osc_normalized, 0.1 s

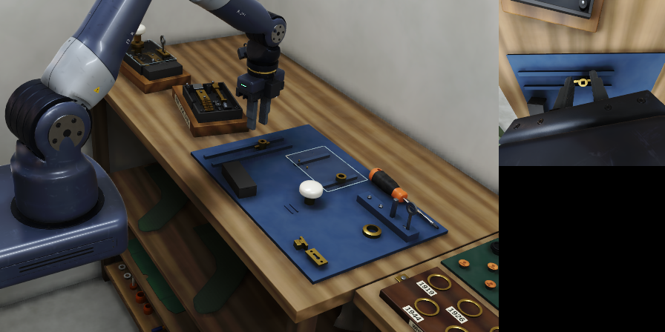R 551 116 68, 0 0 -100, 96 29 0, 30. Base. Camera -147 -972 755, 45 72 -53, 87 -50 7

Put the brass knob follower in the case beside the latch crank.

[0.005, -0.035, -0.026, -0.002, 0.003, -0.060, 0.46, 0.000, 0.000, 0.000]
